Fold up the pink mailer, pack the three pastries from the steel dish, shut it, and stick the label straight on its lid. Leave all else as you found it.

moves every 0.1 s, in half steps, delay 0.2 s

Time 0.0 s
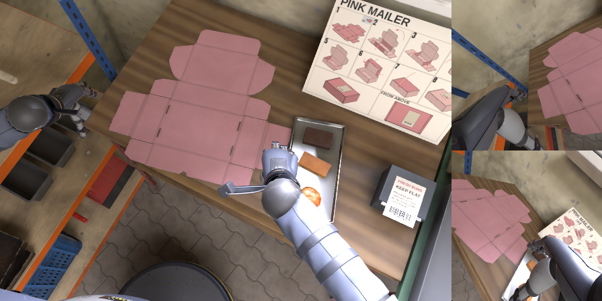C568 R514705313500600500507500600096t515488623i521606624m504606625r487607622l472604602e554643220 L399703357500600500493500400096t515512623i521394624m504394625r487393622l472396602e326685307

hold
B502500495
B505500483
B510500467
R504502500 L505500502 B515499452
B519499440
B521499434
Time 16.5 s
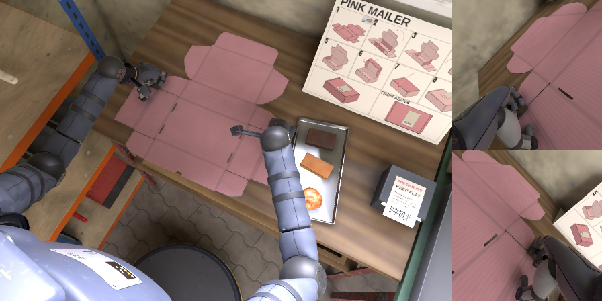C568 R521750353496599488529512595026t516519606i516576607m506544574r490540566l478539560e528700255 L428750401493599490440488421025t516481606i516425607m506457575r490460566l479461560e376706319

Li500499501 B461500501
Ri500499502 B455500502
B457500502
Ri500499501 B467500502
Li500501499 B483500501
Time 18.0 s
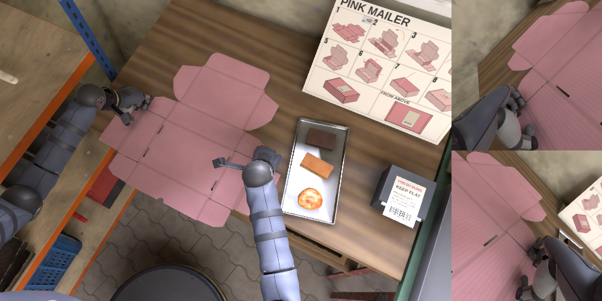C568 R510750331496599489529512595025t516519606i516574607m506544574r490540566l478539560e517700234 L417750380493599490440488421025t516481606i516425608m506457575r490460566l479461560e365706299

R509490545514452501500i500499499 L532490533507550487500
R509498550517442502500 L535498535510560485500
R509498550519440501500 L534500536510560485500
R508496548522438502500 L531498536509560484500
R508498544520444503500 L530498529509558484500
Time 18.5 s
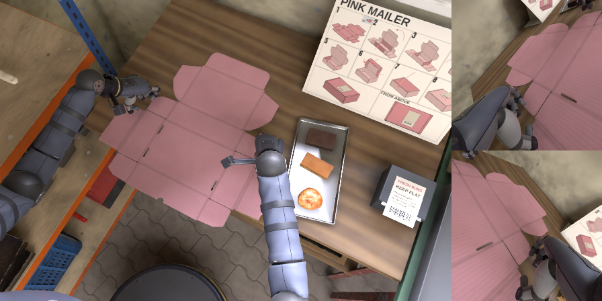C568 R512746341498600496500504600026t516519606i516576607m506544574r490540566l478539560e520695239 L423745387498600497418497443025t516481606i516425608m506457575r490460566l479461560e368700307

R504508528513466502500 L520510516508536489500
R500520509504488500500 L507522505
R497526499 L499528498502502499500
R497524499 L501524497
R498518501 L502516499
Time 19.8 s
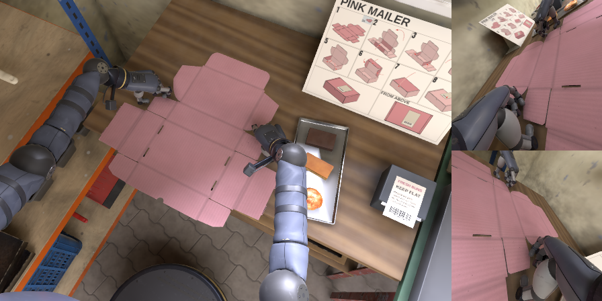C568 R513750350497600508463492592026t516519606i516576607m506544574r490540566l478539560e517690248 L430750393509600502403509479025t516481606i516425608m506457575r490460566l479461560e378689318

R482504510 L515504494
R486502508 L514502492
R488494507 L512496493
R489486506 L511486494t503499500
R488474507 L512474493t504498499
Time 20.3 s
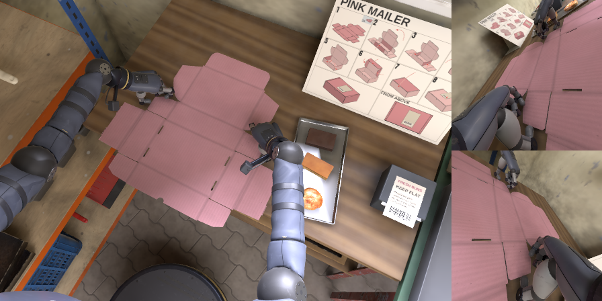C568 R511750351497600507463492592027t515518607i516576607m506544574r490540566l478539560e516690249 L432750393509600502403509479027t515483607i516425608m506457575r490460566l479461560e379690317

R484464509t504502498 L514466492t505497498
R478458510t505503498 L519462489
R473458513t506504497 L526464486t506496497
R466464517501500502500 L532468483t507495497
R460470519t507504498 L537474480
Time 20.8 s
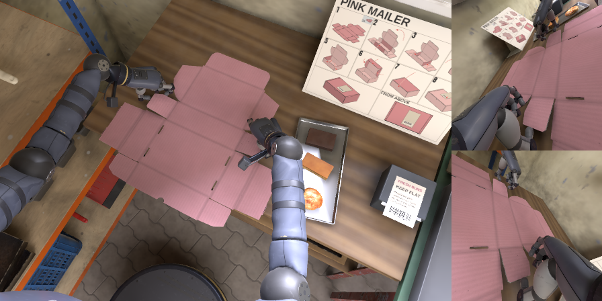C568 R510743352497600507462492592029t513516608i516576607m506544574r490540566l478539560e518689249 L434743392509600503403509479028t513484608i516425608m506457575r490460566l479461560e377691316

R455478522 L543482479
R454486525t506502499 L543490479t505499499
R454494525t505500500 L541496480t504501500
R455500522 L540500478498498501500t503502501
R459506520500506500500t502498501 L540504478498494501500t501503502
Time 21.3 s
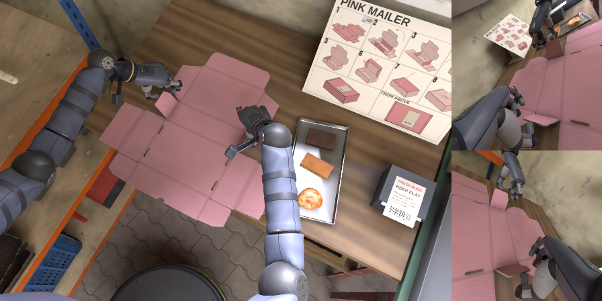C568 R501733356497600508462491592023t518521605i516576607m506544574r490540566l478539560e516686253 L442733387509600502403509479022t519478604i516425608m506457575r490460566l479461560e378692315

R463512520500512500500t501497501 L539510479500490500500t500504502
R465518519500516500500t499496502 L538518482500484500500t498504502
R468522520500518500500t498496502 L536526483500482500500t497504502
R469524519502518499500t498497501 L533526486500482500500t497502501
R473528517502518499500t497498501 L529526486500482500500t497501500
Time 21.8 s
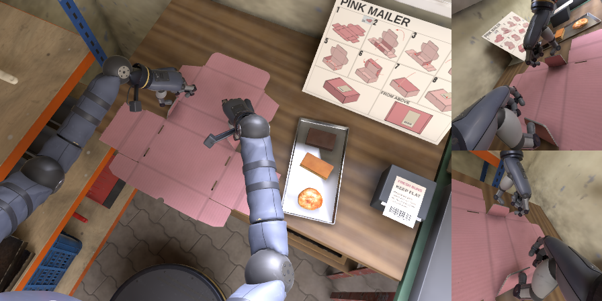C568 R491734362497600508469492595025t520520606i516576607m506544574r490540566l478539560e509687258 L453734382508600502404508472025t520481606i516425608m506457575r490460566l479461560e382695312

R478530514500520500500 L524530489502480499500
R482532512500520500500t498500500 L520532491502480499500t498500500e500512488
R487532509502516499500t498501500 L518534495500484500500t499500500e497506495
R492530507501514497500t499501500 L511530499500486500500t500499500e498504496
R494524506500512500500e488498507 L506524499500488500500e496502497
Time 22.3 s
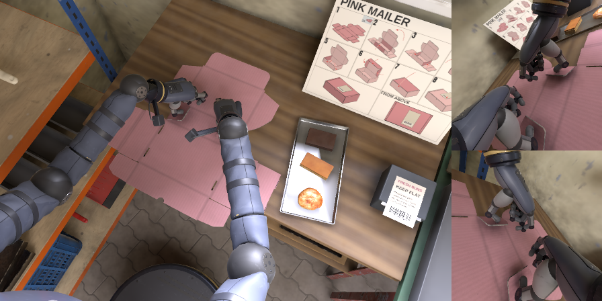C568 R484742367498600508486492599028t517517607i516576607m506544574r490540566l478539560e501688261 L460741379508600504411509456027t516483607i516425608m506457575r490460566l479461560e385699307

R496518502500510500500t500501500e496494505 L502518499500490500500e495500498
R498508501 L502510499t501499500e497500499
R502496499 L497496499
R517464486500498500500e541498484 L478462505502502499500
R535428472500494500500 L457428512500504500500
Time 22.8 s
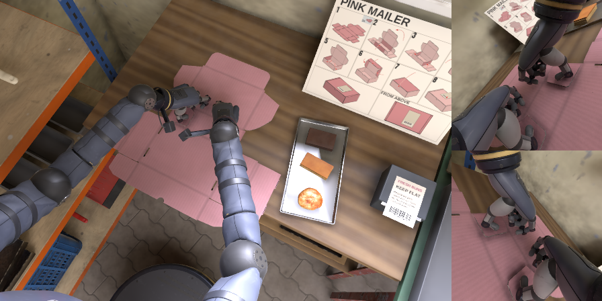C568 R483747368500600508496492600026t515518607i516576607m506544574r490540566l478539560e498688262 L462747379507600504416508447026t515482606i516425608m506457575r490460566l479461560e384700307

R542414464500494500500 L448412513500506500500
R538418465500494500500t501500500 L453418510500506500500
R524446478 L470448507500504500500
R511476492 L487478505
R504494500
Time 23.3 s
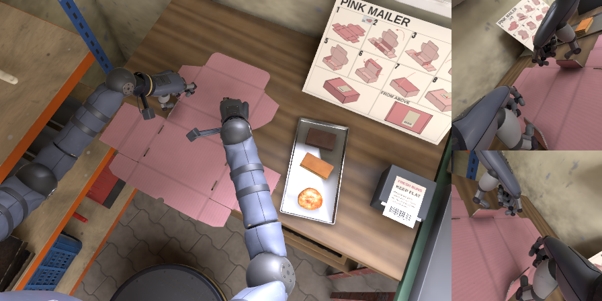C568 R490731361500600509492491599026t516518607i516576607m506544574r490540566l478539560e512687255 L452730381508600505414509450026t516481606i516425608m506457575r490460566l479461560e375698310

hold
hold
L500498500
hold
hold
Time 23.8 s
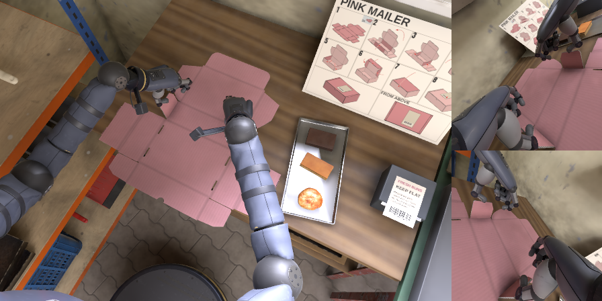C568 R492728360499600509491491599026t516519607i516576607m506544574r490540566l478539560e514687255 L450728382508600504413509451026t516481606i516425608m506457575r490460566l479461560e374697311

R474502464504508500500 L509510454498524508500
R446504427509516500500 L516520409495546516500
R435506410512518500500 L515532398493550517500
R435504410512520500500 L512544414494546515500
R436506412511520499500 L508572443496538509500
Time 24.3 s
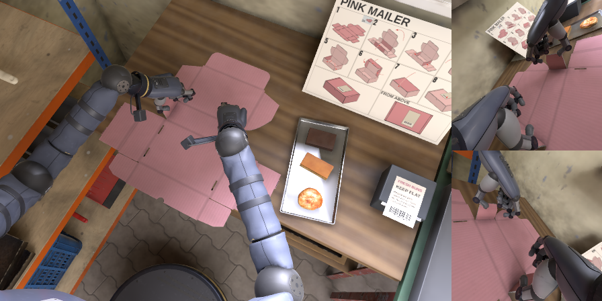C568 R486728353500599512497488599026t516519607i516576607m506544574r490540566l478539560e515692248 L452730373502600502406503466026t516481606i516425608m506457575r490460566l479461560e373697310

R435508415511520499500e475548441 L502590471497528504500
R435510415511520499500e470544441 L500576488498514501500
R435514415511518499500 L500552496
R435520415514516497500 L499540498
R434528417517516498500 L499538498
